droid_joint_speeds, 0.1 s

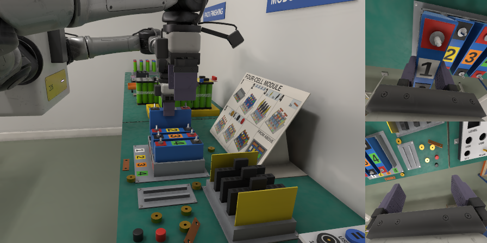R joints 129 70 -114 109 107 -98 38, 440 -401 1063, 0 0 -100, 0 -100 0, 94. L joints 97 17 -101 105 95 -80 89, 453 -5 903, 0 0 -100, 3 -100 0, 39. Torso joints 233. Base. Camera 367 -904 1164, 15 94 -32, 99 -15 2

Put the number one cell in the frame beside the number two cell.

[0.02, -0.01, 0.01, -0.02, 0.02, -0.03, -0.01, 0.00, 0.03, -0.03, -0.04, -0.01, 0.00, 0.02, 0.06, 0.69, -0.014, 0.000, 0.000, 0.00]
